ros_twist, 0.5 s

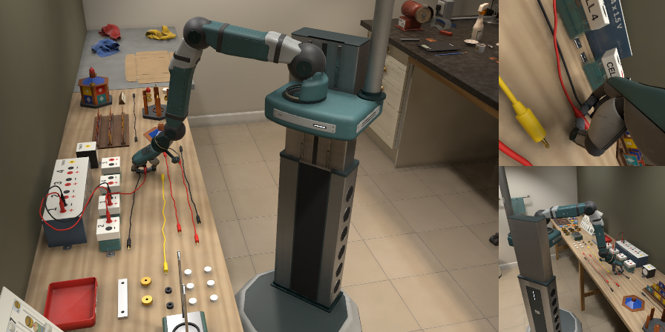R 254 -537 -1, -26 -31 -91, 75 -66 1, 0, tips 18 34 106, 19 54 108, 7 43 68. Base. Camera 1353 646 947, -72 -47 -50, -55 83 1

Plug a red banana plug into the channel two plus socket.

twist: {linear: {x: 0.031, y: 0.021, z: 0.084}, angular: {x: 0.00, y: -0.09, z: -0.03}}
gripper: {position: 0.000}
thumb: {thumb_x: -0.001, thumb_y: -0.007, thumb_z: 0.007}
index: {index_x: -0.001, index_y: 0.004, index_z: 0.006}
middle: {middle_x: 0.000, middle_y: 0.000, middle_z: -0.008}
cmd_vel: {linear: {x: 0.000, y: 0.000}, angular: {z: 0.000}}
